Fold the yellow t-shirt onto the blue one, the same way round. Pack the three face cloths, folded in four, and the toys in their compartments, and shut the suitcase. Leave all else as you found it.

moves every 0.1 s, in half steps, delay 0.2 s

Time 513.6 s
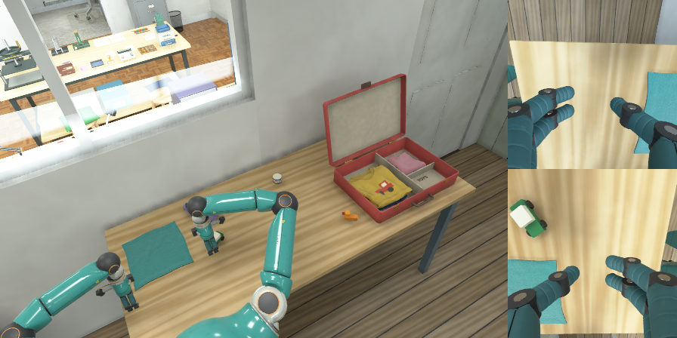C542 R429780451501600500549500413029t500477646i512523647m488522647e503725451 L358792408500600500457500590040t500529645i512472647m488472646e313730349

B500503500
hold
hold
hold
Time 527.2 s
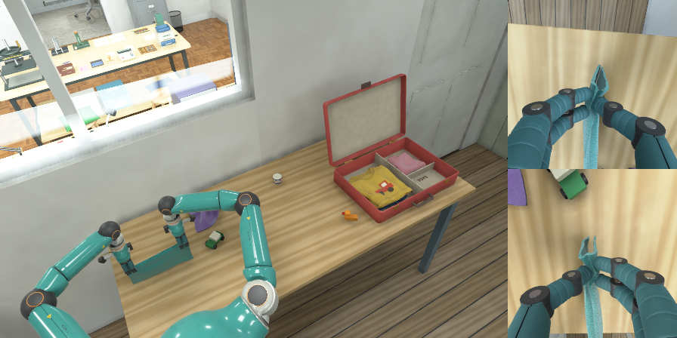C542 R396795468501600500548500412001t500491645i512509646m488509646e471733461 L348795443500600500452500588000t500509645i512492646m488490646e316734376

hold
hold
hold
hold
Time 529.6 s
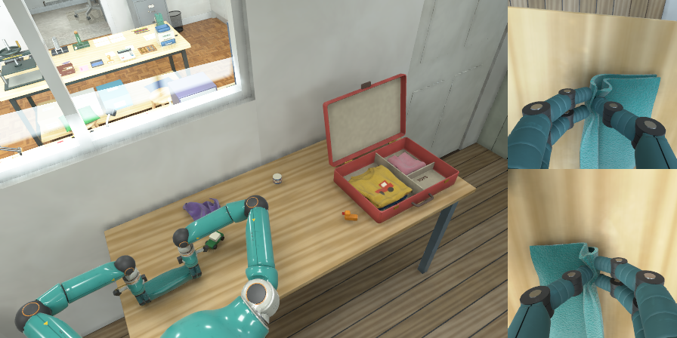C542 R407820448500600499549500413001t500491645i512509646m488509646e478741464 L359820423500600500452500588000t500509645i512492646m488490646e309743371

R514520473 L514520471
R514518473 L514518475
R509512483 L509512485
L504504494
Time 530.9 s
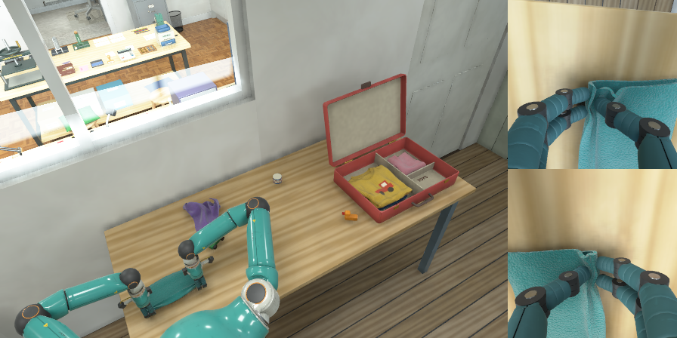C542 R412826439500600499549499413020t500481645i512519646m488518646e479744464 L364826414500600500452500588020t500518644i512482646m488481646e308745369

R502496498t500499500i500501500m500501500 L502496496i500498500
R502498498502500500500 L502496498t500499500
Li500501500
R500500498500500500500
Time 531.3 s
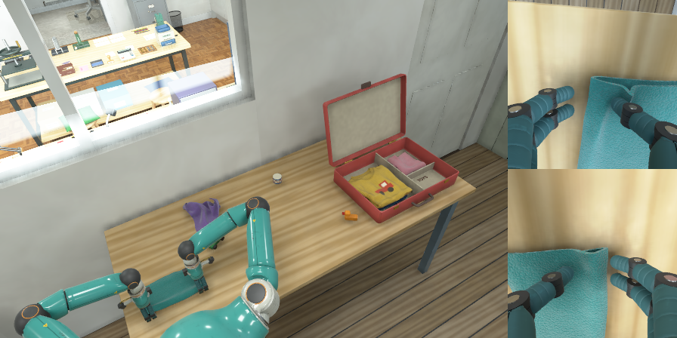C542 R413825439501600499548499412041t500470645i512528646m488528647e479743464 L364825413500600499452501588041t500530646i512472647m488472647e308745369

R500500500
hold
R500496500 L500496500
R498472502 L498472500
R496444504 L498446504
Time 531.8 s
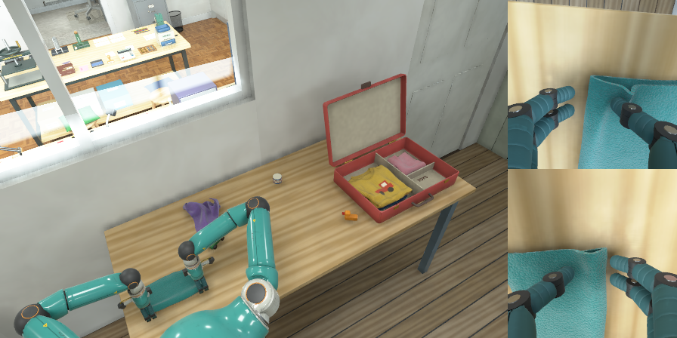C542 R413825438501600500548500412040t500471645i512528646m488528647e479743464 L364825413500600499452501588040t500529646i512472647m488472647e308745369

R497436508500500502500e511462491 L496438506e501464490
R495444510 L493442508502500502500e501466490
R489448511e504482496 L487446509e501470486
R483450511e496482494 L481448511500500500500
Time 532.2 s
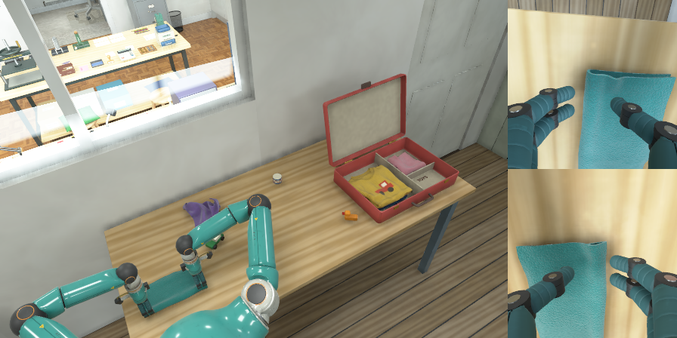C542 R412816439500600500548500412040t500471645i512528646m488528647e481738463 L364816414500600500452501588040t500529646i512472647m488472647e308740367

R477454514e486476493 L471450510e497478478
R471454514 L463450510
R461454515 L455448513
R459464515 L449458511
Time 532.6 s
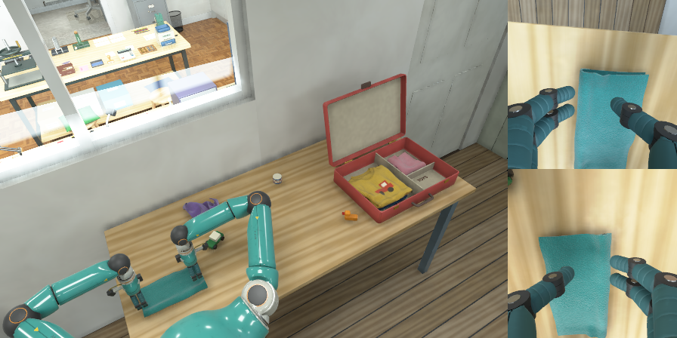C542 R408803443500600500548500412040t500471645i512528646m488528647e479731461 L358802416500600500452500588040t500529646i512472647m488472647e307733362

R453466517 L441458514
R453470517 L443464512
R471482510 L464480506
L488494503
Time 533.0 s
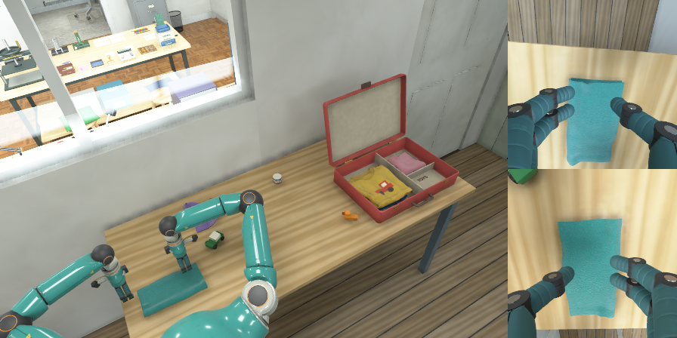C542 R399796446500600500548500412040t500471645i512528646m488528647e473730461 L348794419500600500452500588040t500529646i512472647m488472647e306731357

hold
hold
R494502496500486500500t500496500i500505500m500505500
R487504491500472500500t500492500i500508500m500508500
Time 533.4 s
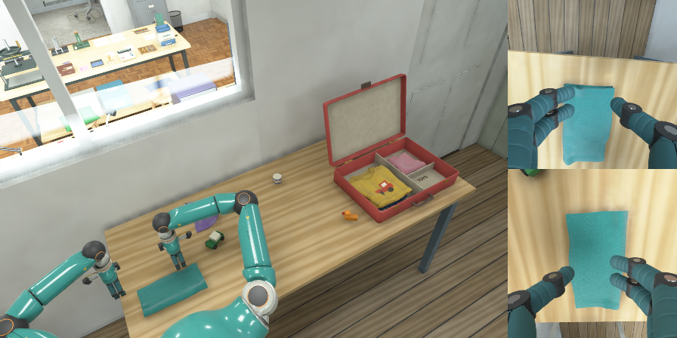C542 R396793447500600500548500412040t500471645i512528646m488528647e469729460 L343791420500600500452500588040t500529646i512472647m488472647e305731355

R487506489500466500500t500493500
R487506489500466500500
R487508489500466500500
R487512489500466500500
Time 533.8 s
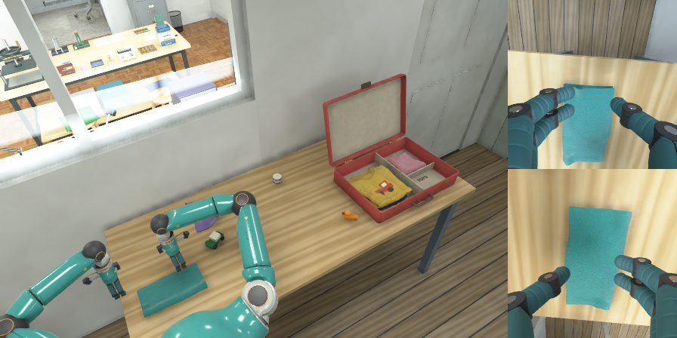C542 R394794445500600500562500422052t500465645i512534646m488534647e467730460 L343791420500600500452500588040t500529646i512472647m488472647e305731356

R487514491500468500500
R487514491502468500500
R489516491502466500500
R489520491500466500500e488510501
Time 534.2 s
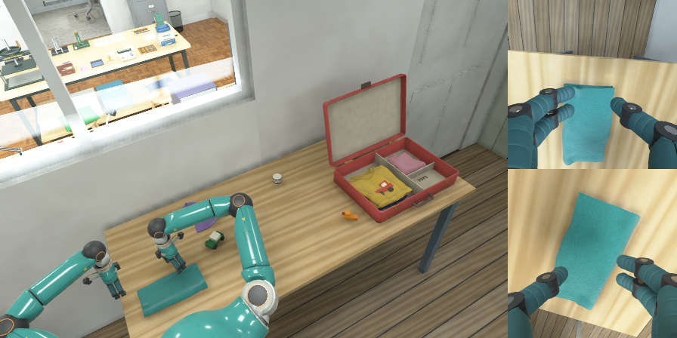C542 R391797443500600500580500440055t500463645i512535646m488535647e464733460 L344791420500600500452500588040t500529646i512472647m488472647e305731356

R490522493500468500500e486508499
R490522493500468500500
R490524493500466500500
R490522493500466500500
